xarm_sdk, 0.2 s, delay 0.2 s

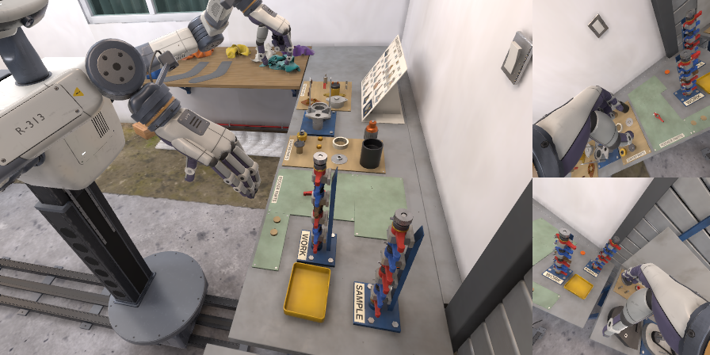R 588 -211 484, 0 0 -100, 100 0 0, 96, tips 15 -12 123, 21 106 124, 4 106 125, -13 107 122, -28 104 102. L 593 261 498, 0 0 -100, -100 0 0, 29, tips 15 -16 124, 16 -76 125, 6 -44 73, -10 -40 66, -21 -39 59. Camera 779 -569 833, -22 71 -67, 97 22 -9
right.set_servo_cartesian([588.4, -210.8, 483.8, 180.0, 0.0, 90.0])
right.set_gripper_position(850)
right.move_thumb(14.9, -12.0, 123.1)
right.move_index(21.1, 105.6, 124.3)
right.move_middle(3.9, 106.3, 125.3)
right.move_ring(-12.6, 106.7, 121.6)
right.move_little(-28.2, 104.3, 102.2)
left.set_servo_cartesian([593.1, 260.8, 498.1, 180.0, 0.0, -90.0])
left.set_gripper_position(255)
left.move_thumb(15.3, -16.1, 124.0)
left.move_index(15.9, -76.1, 124.9)
left.move_middle(6.2, -43.6, 73.3)
left.move_ring(-9.7, -40.2, 65.5)
left.move_little(-21.5, -39.2, 59.2)

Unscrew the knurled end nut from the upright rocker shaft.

right.set_servo_cartesian([588.5, -210.9, 483.9, 180.0, 0.0, 90.0])
left.set_servo_cartesian([593.2, 260.6, 498.2, 180.0, -0.1, -90.0])
left.set_gripper_position(311)
left.move_thumb(15.3, -12.1, 124.0)
left.move_index(14.9, -81.1, 124.9)
left.move_middle(6.2, -43.6, 74.3)
left.move_ring(-9.7, -40.2, 66.5)
left.move_little(-21.5, -39.2, 60.2)
